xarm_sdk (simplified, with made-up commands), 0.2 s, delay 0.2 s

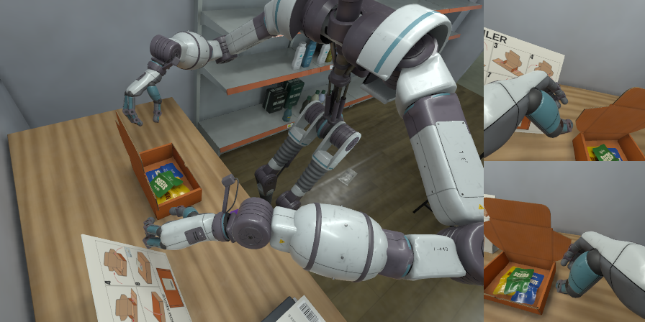R 624 -249 951, 6 46 -89, 100 -6 3, 38, tips 21 29 153, 30 86 154, 6 88 154. L 720 156 961, 11 -78 -62, -99 -16 2, 39, tips 21 -28 153, 30 -88 154, 5 -88 154. Base. Camera 804 498 1562, -46 -51 -73, -83 54 14
right.set_servo_cartesian([623.8, -249.2, 951.4, 177.8, -27.2, 87.8])
right.set_gripper_position(269)
right.move_thumb(21.5, 29.3, 153.0)
right.move_index(29.9, 86.3, 154.3)
right.move_middle(6.1, 88.4, 154.3)
left.set_servo_cartesian([719.6, 156.5, 960.7, 178.5, -51.6, -79.9])
left.set_gripper_position(282)
left.move_thumb(21.0, -28.3, 152.7)
left.move_index(30.1, -88.4, 154.4)
left.move_middle(5.4, -88.0, 154.1)
base.move(0.0, 0.0, 0.0)

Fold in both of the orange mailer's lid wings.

right.set_servo_cartesian([678.4, -298.2, 960.5, 180.5, -44.3, 83.2])
right.set_gripper_position(283)
right.move_thumb(21.5, 27.6, 152.8)
right.move_index(29.9, 87.7, 154.0)
right.move_middle(6.1, 88.3, 154.3)
left.set_servo_cartesian([719.4, 155.9, 960.4, 178.5, -51.5, -79.8])
left.move_thumb(21.1, -28.6, 152.7)
left.move_index(30.0, -87.6, 154.3)
left.move_middle(5.4, -87.6, 154.1)
base.move(0.0, -0.3, 0.0)
